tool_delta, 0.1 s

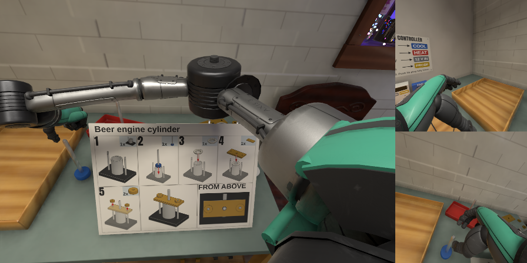R -344 356 386, -33 94 12, 18 -6 98, 37, tips 14 21 125, 24 73 126, 7 72 125, -10 40 66, -21 39 60. L -479 352 85, -9 67 73, 87 41 -27, 96, tips 15 12 123, 21 -106 124, 4 -106 125, -13 -107 122, -28 -104 102. Base. Head -41 37. Camera 556, 4 65 75, 100 -6 0

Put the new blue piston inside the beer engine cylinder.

R498496510500500500494t501506499i499497499m500498499r500500499l500500500 L500500500 B500500500
